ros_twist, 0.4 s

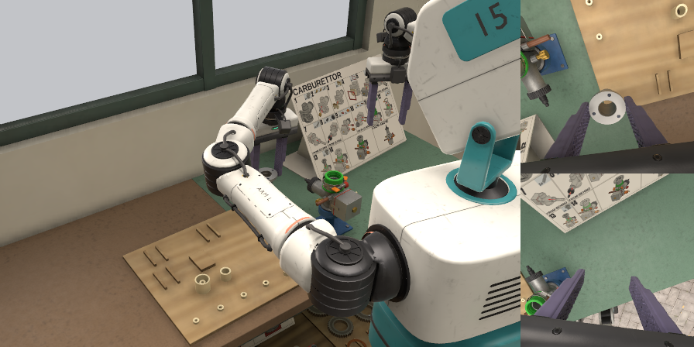R 622 -211 249, 0 0 -100, -28 -96 0, 74. L 612 131 164, 10 1 -99, -13 99 0, 57. Base. Camera -437 557 914, 78 -30 -55, -36 -93 1

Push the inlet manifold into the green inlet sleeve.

right_twist: {linear: {x: 0.000, y: 0.000, z: 0.000}, angular: {x: 0.00, y: 0.00, z: 0.00}}
right_gripper: {position: 0.074}
left_twist: {linear: {x: -0.078, y: -0.182, z: 0.127}, angular: {x: 0.01, y: 0.00, z: 0.62}}
left_gripper: {position: 0.047}
cmd_vel: {linear: {x: 0.000, y: 0.000}, angular: {z: 0.000}}
